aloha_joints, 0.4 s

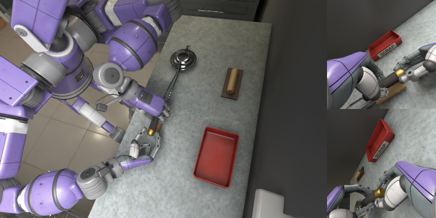R joints 95 67 -69 113 130 -32 60, 496 -78 66, -22 97 0, 79 18 -58, 25, tips 13 26 124, 24 66 125, 6 66 125, -10 42 57. L joints 140 17 -92 114 69 -99 107, 487 -24 71, 0 0 -100, -98 -22 0, 19, tips 15 -28 124, 20 -62 125, 4 -62 125, -12 -62 121. Torso joints 293. Base. Camera 714 -174 633, -35 30 -89, 84 52 -16
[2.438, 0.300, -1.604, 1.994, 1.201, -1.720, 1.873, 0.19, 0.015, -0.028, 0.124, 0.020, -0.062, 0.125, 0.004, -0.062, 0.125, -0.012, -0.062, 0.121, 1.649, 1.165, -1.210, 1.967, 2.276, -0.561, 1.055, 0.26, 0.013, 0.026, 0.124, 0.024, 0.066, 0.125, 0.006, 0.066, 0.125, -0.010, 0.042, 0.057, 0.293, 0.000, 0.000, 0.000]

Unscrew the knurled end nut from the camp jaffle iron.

[2.435, 0.301, -1.606, 1.995, 1.199, -1.719, 1.875, 0.04, 0.016, -0.041, 0.121, 0.020, -0.054, 0.123, 0.004, -0.057, 0.124, -0.013, -0.061, 0.120, 1.969, 1.022, -1.402, 1.752, 2.292, -1.091, 1.784, 0.29, 0.015, 0.025, 0.124, 0.023, 0.068, 0.125, 0.006, 0.069, 0.125, -0.010, 0.040, 0.065, 0.294, 0.000, 0.000, 0.000]
